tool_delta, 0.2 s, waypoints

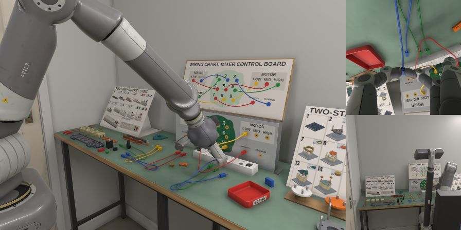R 157 324 748, 48 83 29, -30 -15 94, 4, tips 0 -15 159, 30 109 170, 0 12 161, -30 119 162. Base. Camera 416, 0 22 98, 100 1 0

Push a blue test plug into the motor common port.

R500500500500500500496t500516490i500505496m500477485r500503497 B500500500
